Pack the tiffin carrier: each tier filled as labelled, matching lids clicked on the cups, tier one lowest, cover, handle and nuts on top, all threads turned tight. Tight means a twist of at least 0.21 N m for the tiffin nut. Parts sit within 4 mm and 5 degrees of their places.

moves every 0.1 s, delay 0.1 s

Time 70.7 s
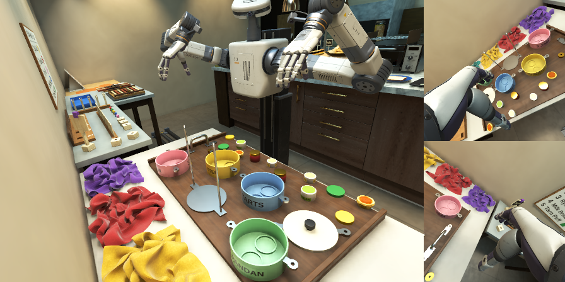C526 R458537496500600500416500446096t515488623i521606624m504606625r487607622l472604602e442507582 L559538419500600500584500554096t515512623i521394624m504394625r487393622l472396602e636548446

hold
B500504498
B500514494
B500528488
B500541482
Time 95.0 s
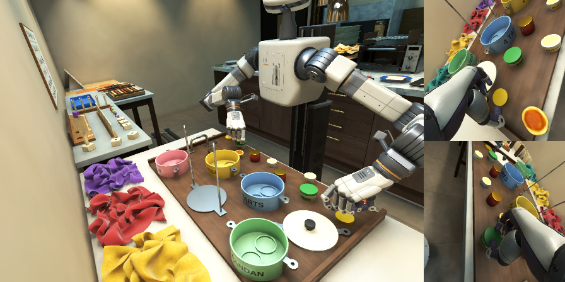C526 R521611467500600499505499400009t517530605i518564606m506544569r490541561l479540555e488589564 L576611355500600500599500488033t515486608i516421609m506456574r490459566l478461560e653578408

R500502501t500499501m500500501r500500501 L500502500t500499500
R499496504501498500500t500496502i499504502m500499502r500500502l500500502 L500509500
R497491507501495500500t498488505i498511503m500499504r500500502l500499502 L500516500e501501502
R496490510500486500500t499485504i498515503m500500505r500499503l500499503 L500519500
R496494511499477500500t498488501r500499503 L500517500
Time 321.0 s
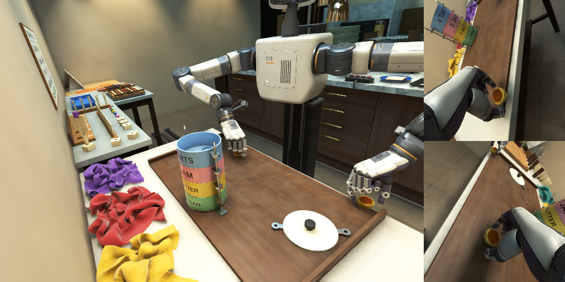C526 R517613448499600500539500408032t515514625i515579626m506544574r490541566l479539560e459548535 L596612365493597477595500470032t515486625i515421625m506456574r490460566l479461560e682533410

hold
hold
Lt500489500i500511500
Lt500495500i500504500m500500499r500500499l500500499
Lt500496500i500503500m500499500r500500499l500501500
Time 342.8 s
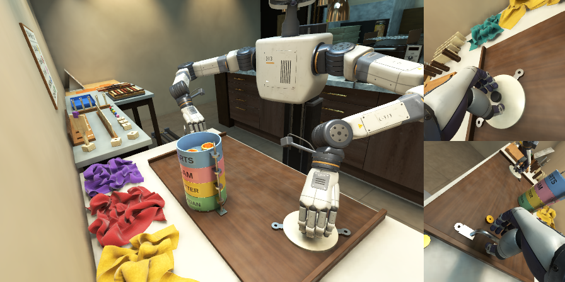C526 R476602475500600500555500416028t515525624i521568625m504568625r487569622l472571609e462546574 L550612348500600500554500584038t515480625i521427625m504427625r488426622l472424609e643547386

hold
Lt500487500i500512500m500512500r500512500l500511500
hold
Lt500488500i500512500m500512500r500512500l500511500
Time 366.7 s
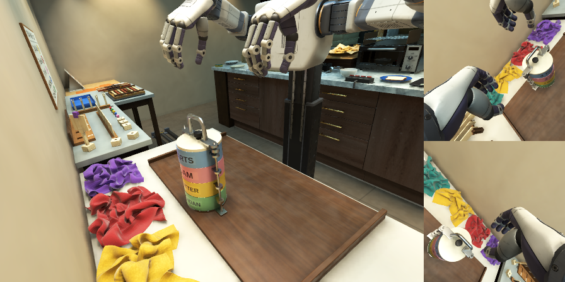C526 R486512386483598513429497430044t515517624i521576625m504577625r488577622l473578609e500476479 L527517355497600498598503522036t515479624i522428625m504428625r488427622l472426610e626499382

hold
hold
hold
R500499500
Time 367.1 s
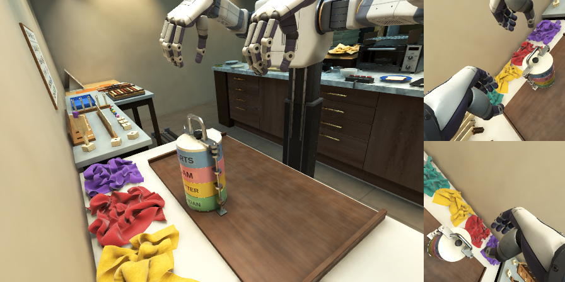C526 R486512385483598513429497430044t515517624i521576625m504577625r488577622l473578609e499474479 L527517355497600498598503522036t515479624i522428625m504428625r488427622l472426610e626497382

hold
Rt500498501i500503501m500501501r500499500
R500500500t500489501i501513502m500508501r500489496l501495500
Rt500479500i502519501m501519501r501470479l504476492
Rt501475498i503524498m502525500r502465459l506463475
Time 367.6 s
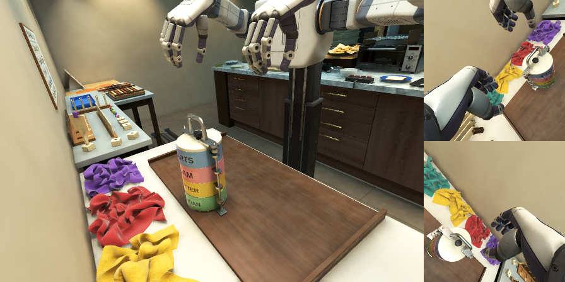C526 R486512385483598513429497430056t515511625i521584627m504581626r487570620l473576609e499474479 L527516355497600498598503522036t515479624i522428625m504428625r488427622l472426610e626497382

Rt501480498i502518497m502522499r503475454l505468458
Rr502492466l503483462
Rt500496499l500498477
Rl500500493
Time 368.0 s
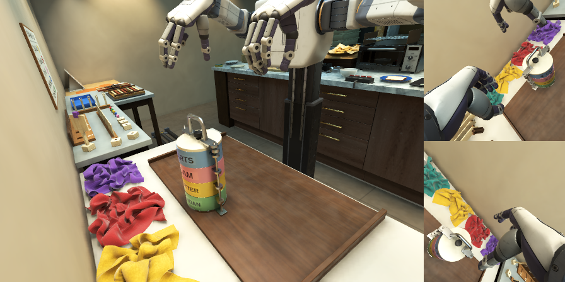C526 R486512385483598513429497430096t515488623i524605624m506605626r490540570l479538567e499474479 L527516355497600498598503522036t515479624i522428625m504428625r488427622l472426610e626497382

R500501501t500508501i500495501m500496500r500500497l500501495
R501507509500501499500t500516501i500488501m500488500
R501515519499501498500t500515501i500488501
R501525532497502498500t499512500i500493499m500489500
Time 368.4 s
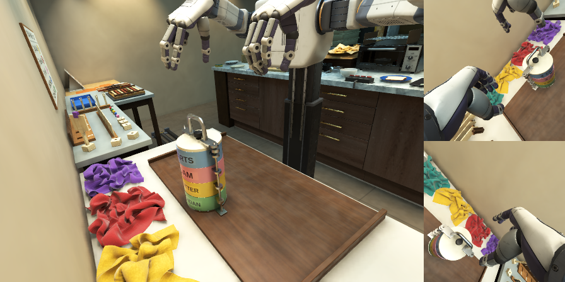C526 R486514387484598513428498431083t516499624i524596627m506599626r490540566l478539560e498474480 L527516355497600498598503522036t515479624i522428625m504428625r488427622l472426610e626497382

R502532542496504497500t499513500i500493499m500489500
R503537548495505496500t500514500i500491500m500488500e458509539
R504538549495504496500t500514500i500489500m500488500
R504538549496504496500i500489500m500488500
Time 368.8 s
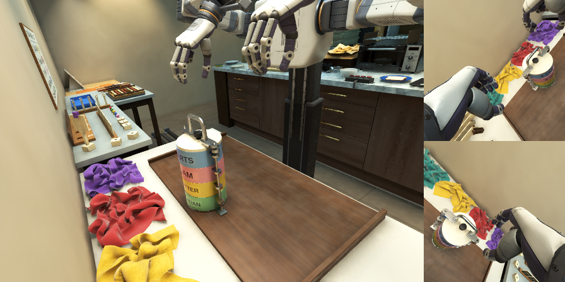C526 R487526403488599508425496434056t515514624i524586626m506585626r490540566l478539560e482477492 L527516356497600498598503522036t515479624i522428625m504428625r488427622l472426610e626497382

R505538548496504496500t500502500i500489500m500489500
R504539548496504496500t500501500i500495500m500494500
R504539548496504496500t500501500i500495500m500497500e478517535
R503539549496504497500t500504499i500498499m500498499l501500499
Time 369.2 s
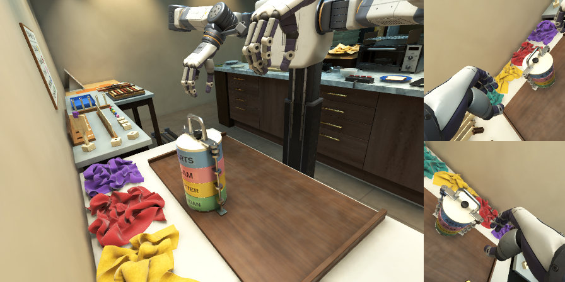C526 R488541422493600502421496439040t515520624i523575626m506573626r490540566l478539560e469484506 L527516355497600498598503522036t515479624i522428625m504428625r488427622l472426610e626497382

R504537548496504497500t500501500m500499500 L500500500
R504539549496504496500i500499500
R504538548496505496500
R503539548496505496500e489522537
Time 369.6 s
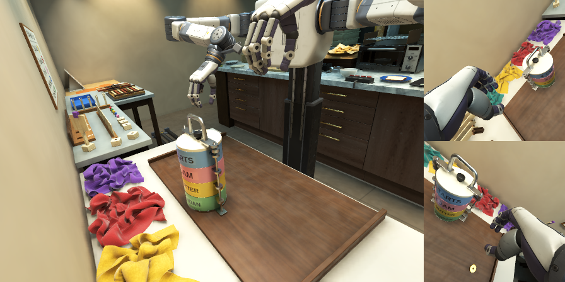C526 R489556441498600496418496443036t515521624i523573625m506572626r490540566l479539559e462491521 L527516355497600498598503522036t515479624i522428625m504428625r488427622l472426610e626497382

R503538548496504497500
R504538548496504497500
R504538549496504496500
R504539549496504496500e499523545
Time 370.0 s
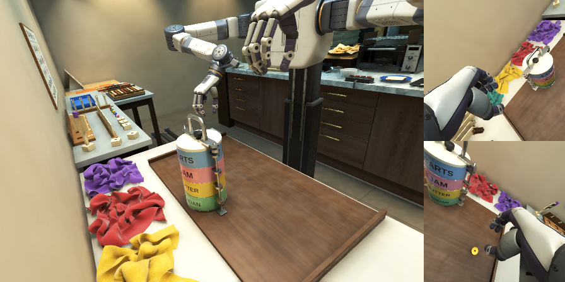C526 R490571459502599490414497449037t515521624i523572626m506572626r490540566l479539559e458501536 L527516355497600498598503522036t515479624i522428625m504428625r488427622l472426610e626497382

R504539549496504496500
R504538548495504497500
R504539548495504497500
R503539549496504497500e511517548
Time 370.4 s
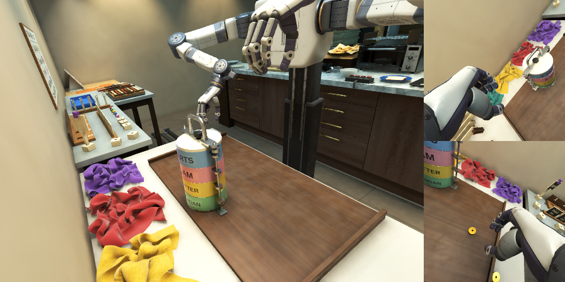C526 R491586478506598484412498453037t515521624i523572626m506572626r490540566l479539559e458510554 L527516355497600498598503522036t515479624i522428625m504428625r488427622l472426610e626497382

R504539549496505497500e512513546
R504539547495505496500e517514547
R503539544495505496500e520514547
R502534534
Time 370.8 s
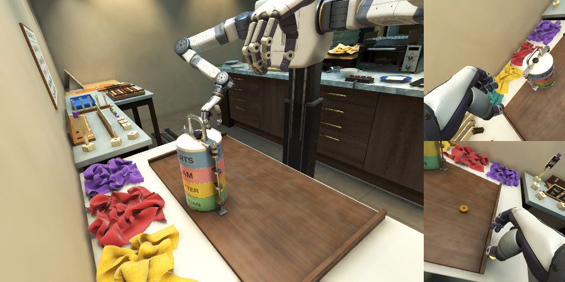C526 R493602497510597477409500459037t515521624i523572626m506572626r490540566l479539559e463517573 L527516355497600498598503522036t515479624i522428625m504428625r488427622l472426610e626497382

R501528522498501499500
R501517509
R500507503
hold
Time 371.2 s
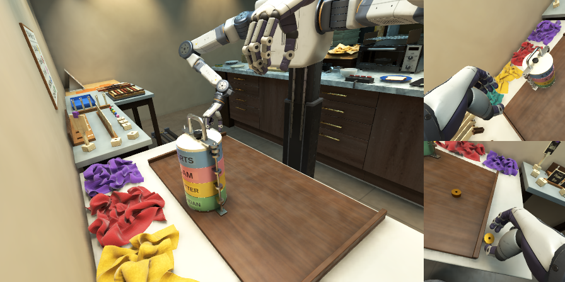C526 R493611505511596475408500461037t515521624i523572626m506572626r490540566l479539559e467521582 L527516355497600498598503522036t515479624i522428625m504428625r488427622l472426610e626497382

hold
hold
hold
hold
R499500498
